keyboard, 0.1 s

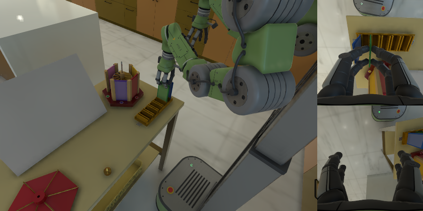R 247 416 944, 0 100 0, -67 0 -74, 126, tips 18 -74 147, 18 74 147, -18 74 147, -18 -74 147. L 83 543 725, 0 100 0, -56 0 -83, 1, tips 18 9 146, 18 -8 147, -18 -9 147, -18 8 147. Base. Camera 1480, 7 69 72, 100 -10 0

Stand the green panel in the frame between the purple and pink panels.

L> x1 thumb 0 -5 -2 index 0 5 -4 middle 0 5 -3 ring 0 -5 -4
